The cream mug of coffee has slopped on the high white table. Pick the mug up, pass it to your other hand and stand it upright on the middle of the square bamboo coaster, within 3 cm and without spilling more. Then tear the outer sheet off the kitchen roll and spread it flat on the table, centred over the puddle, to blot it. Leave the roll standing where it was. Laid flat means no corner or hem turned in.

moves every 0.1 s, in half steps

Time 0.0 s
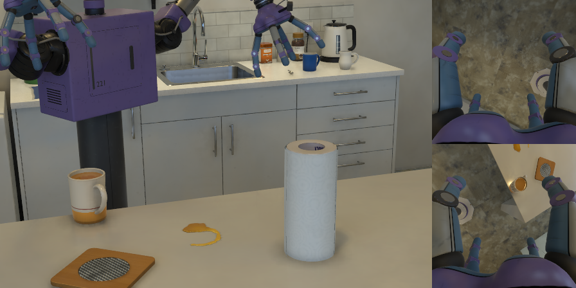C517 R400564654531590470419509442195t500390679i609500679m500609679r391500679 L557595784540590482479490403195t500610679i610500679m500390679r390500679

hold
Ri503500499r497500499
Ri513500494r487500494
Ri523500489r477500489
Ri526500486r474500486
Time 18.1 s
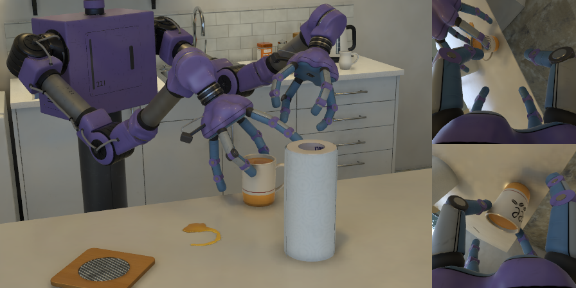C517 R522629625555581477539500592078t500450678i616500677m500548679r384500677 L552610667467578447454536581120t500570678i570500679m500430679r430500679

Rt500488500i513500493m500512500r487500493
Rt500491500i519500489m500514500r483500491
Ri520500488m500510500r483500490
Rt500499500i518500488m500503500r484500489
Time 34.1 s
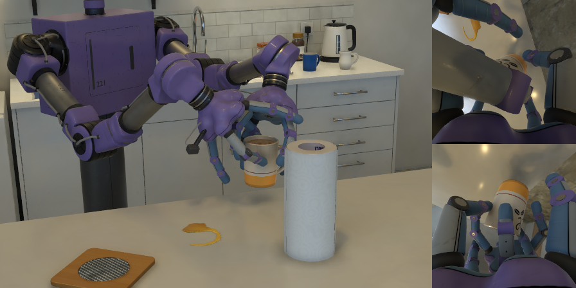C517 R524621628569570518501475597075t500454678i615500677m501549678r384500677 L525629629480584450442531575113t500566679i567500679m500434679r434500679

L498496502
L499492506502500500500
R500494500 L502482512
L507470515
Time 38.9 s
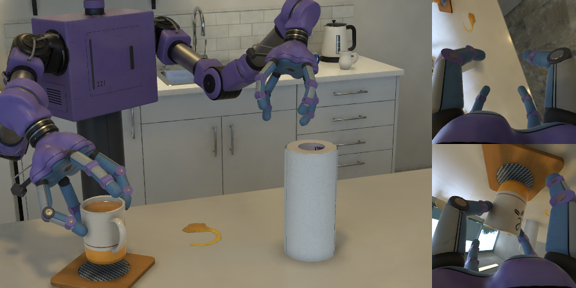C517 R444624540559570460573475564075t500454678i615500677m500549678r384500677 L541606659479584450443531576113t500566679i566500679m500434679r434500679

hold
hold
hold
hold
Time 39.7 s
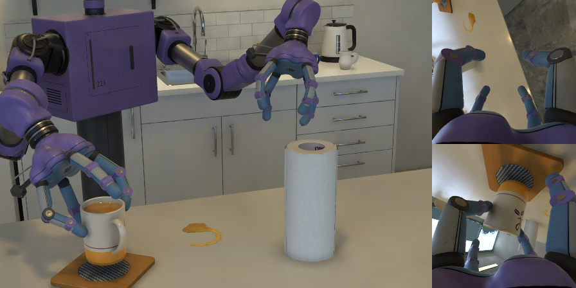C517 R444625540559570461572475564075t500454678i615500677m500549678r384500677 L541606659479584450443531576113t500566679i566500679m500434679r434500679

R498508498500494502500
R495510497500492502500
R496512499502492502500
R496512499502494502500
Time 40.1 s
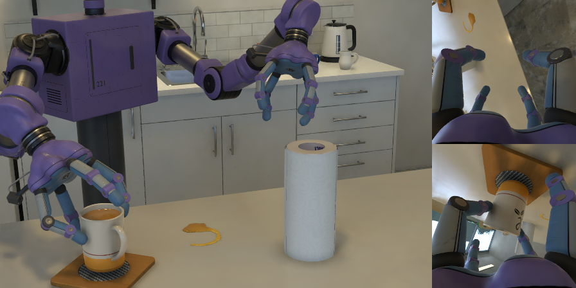C517 R443628540560572465569475568075t500454678i615500677m501549678r384500677 L541606659479584450443531576113t500566679i566500679m500434679r434500679

R498508498500496502500
R498506498500496502500
R500506498
R500506498
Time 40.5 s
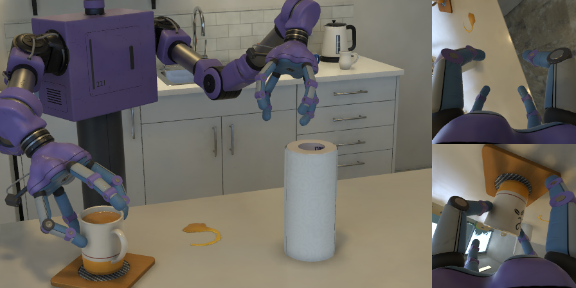C517 R443629540560573468568475569075t500454678i613503678m501549678r384500677 L541606659479584450443531576113t500566679i566500679m500434679r434500679

hold
hold
hold
hold
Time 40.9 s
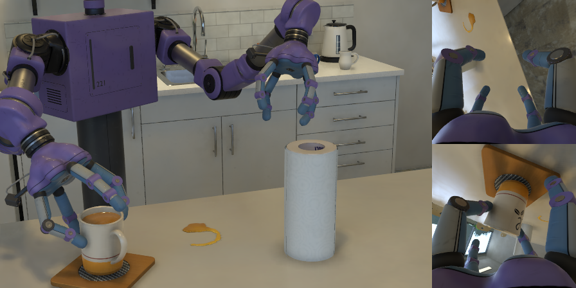C517 R443629540559574468568475569075t500454678i612503679m501549678r384500677 L541606659479584450443531576113t500566679i566500679m500434679r434500679

hold
hold
hold
Rm497460482
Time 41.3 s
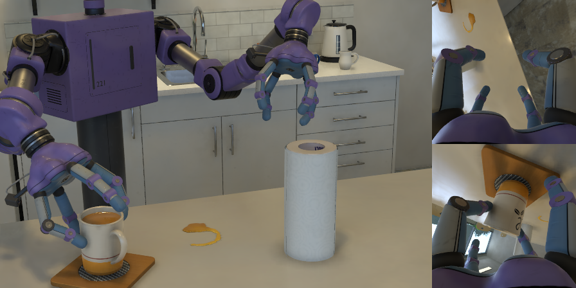C517 R443629540559574468568475569075t500454678i612503679m501549678r384500677 L541606659479584450443531576113t500566679i566500679m500434679r434500679

hold
hold
R500498500500500500500
hold
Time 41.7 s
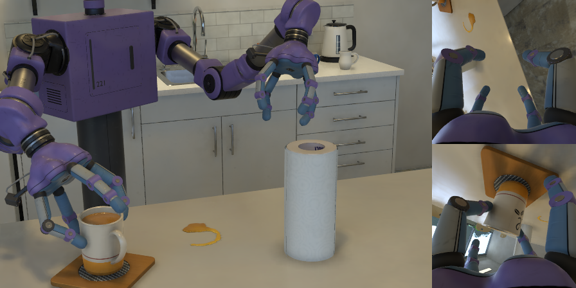C517 R443629540559575469568475568075t500454678i613501678m499549678r384500677 L541606659479584450443531576113t500566679i566500679m500434679r434500679

R500496500
hold
hold
hold
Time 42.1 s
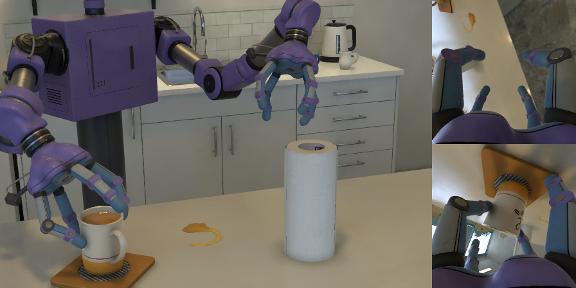C517 R443629540559575469568475568075t500454678i613501678m499549678r384500677 L541606659479584450443531576113t500566679i566500679m500434679r434500679

R498496500500500500500
hold
R500496500
Rm500460482
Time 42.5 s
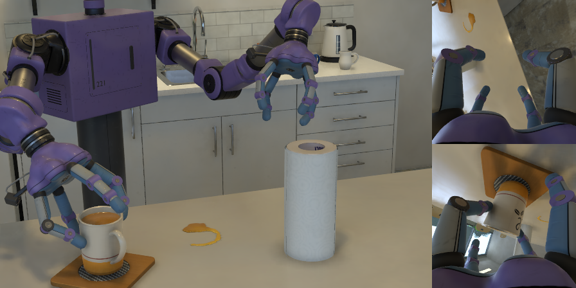C517 R443629540559575469568475568075t500454678i615500678m499549678r384500677 L541606659479584450443531576113t500566679i566500679m500434679r434500679

R502500500t500518493m500475491
R502502498496500501500t500503499m500495499
R502504498t500498500m499501500
R502506498498498502500t500496500i499499500m499503500
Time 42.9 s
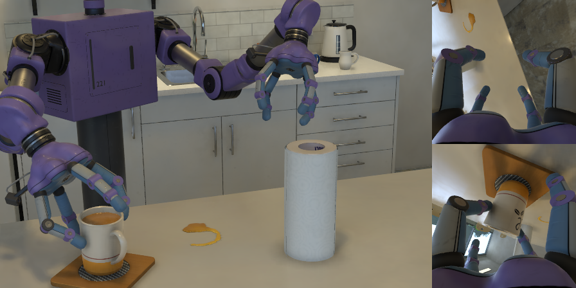C517 R443629540558575468568476569079t500452678i616501677m500550678r384500677 L541606659479584450443531576113t500566679i566500679m500434679r434500679

R502506498501500504500t500492500i505499498m500507500r494500498
R502504500503500506500t500485500i512499494m500514500r485500492
R500500500503500506500t500488501i523499486m501511501r483500491
R500498500503500506500i521500486m501506501r484500490
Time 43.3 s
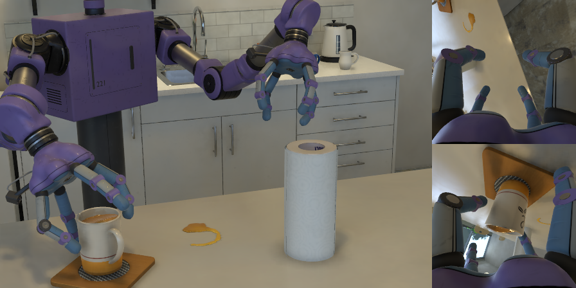C517 R443629539556577470569477569105t500438679i631500669m500562679r369500669 L541606659479584450443531576113t500566679i566500679m500434679r434500679

R502496500503500506500i516500489r485500489
R502498500503500506500i510500492r488500490
R500496500503500506500r491500493
R500496500i503500497r495500496
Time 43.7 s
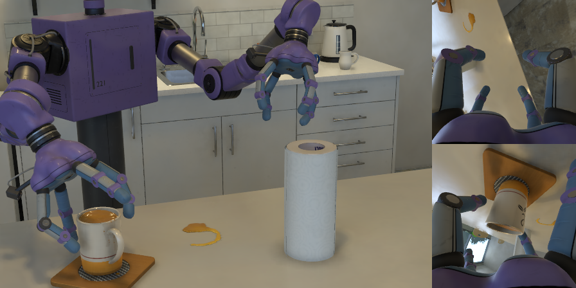C517 R443629539553580472570478568106t500437679i644500659m500562679r355500658 L541606659480584450443531576113t500566679i566500679m500434679r434500679

R500496500501500504500
hold
R500500500
hold
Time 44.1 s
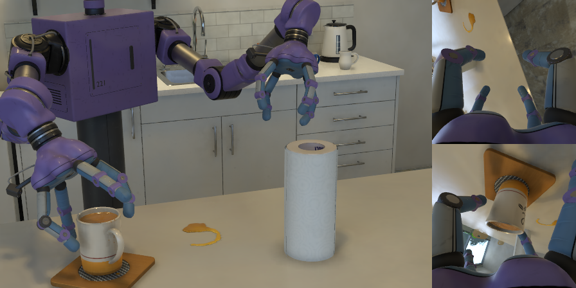C517 R443629539551581472570479568106t500437679i645500658m500562679r354500658 L541606659479584450443531576113t500566679i566500679m500434679r434500679

hold
hold
hold
hold
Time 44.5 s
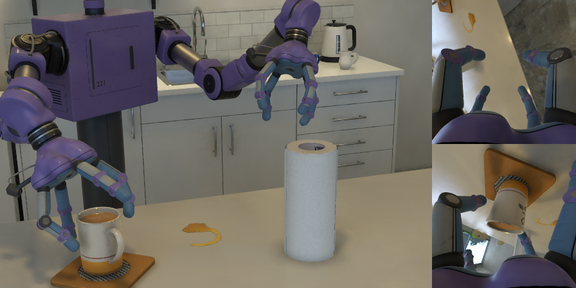C517 R443629539551581472570479568106t500437679i645500658m500562679r354500658 L541606659479584450443531576113t500566679i566500679m500434679r434500679

hold
hold
hold
hold
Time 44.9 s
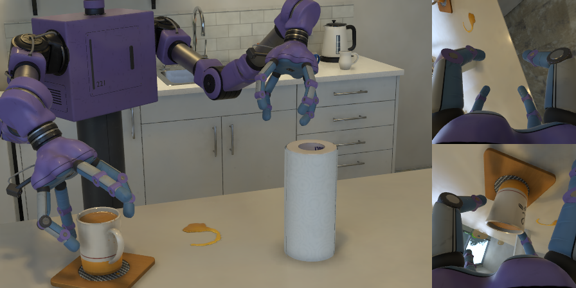C517 R443629539551581472570479568106t500437679i645500658m500562679r354500658 L541606659479584450443531576113t500566679i566500679m500434679r434500679

hold
hold
hold
hold
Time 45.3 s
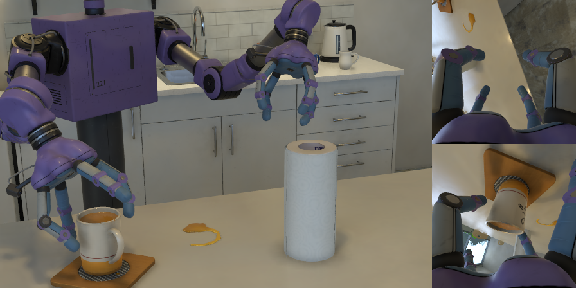C517 R443629539551581472570479568106t500437679i645500658m500562679r354500658 L541606659479584450443531576113t500566679i566500679m500434679r434500679

hold
Lt500502500i503500501m500498500r497500501
Lt500512503i522500502m500489502r478500502
Lt500526504i544500498m500474503r456500498
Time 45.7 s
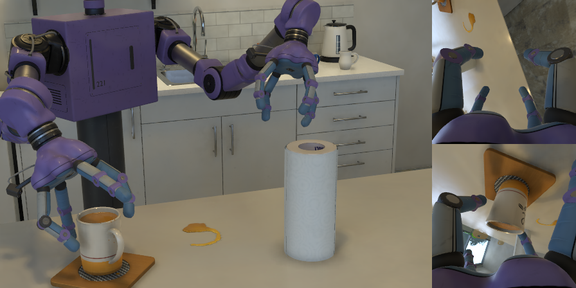C517 R443629539551581472570479568106t500437679i645500658m500562679r354500658 L541606659479584450443531576126t500573681i578500681m500428680r422500681

Lt500536501i557500490m500464501r443500490
Lt500528498i557500479m500468498r443500479
Lt500518497i534500484r466500484
Lt500510497i516500489r484500489
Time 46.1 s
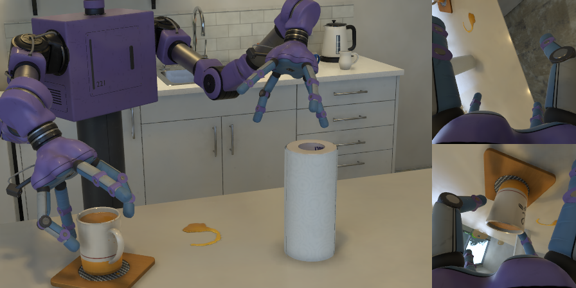C517 R443629539551581472570479568106t500437679i645500658m500562679r354500658 L541606659479584450443531576195t500607680i639500664m500392680r361500664

Li508500493m500497499r492500493
Lt500502499
R498498500t500505500m500495500 L500500500500498500500t500485500i505500496m500510499
R494492503 L500500498498496502500t500486500m500512499r498500498
